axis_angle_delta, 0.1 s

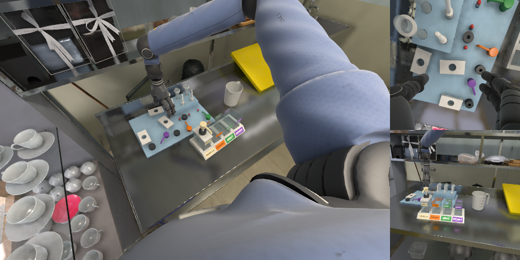R 789 -117 160, -1 0 -100, -93 -36 1, 116, tips 0 -70 176, 15 69 179, -15 68 178. Head -24 53. Camera 126 -34 806, 54 -24 -80, -40 -92 0

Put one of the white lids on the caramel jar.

position: 0.5 0.5 -5.4; rotation: 0.35 -0.57 0.74 1.0; gripper: 11.7; thumb: 0.0 0.0 0.0; index: 0.0 0.0 0.0
head: 0.0 -0.1
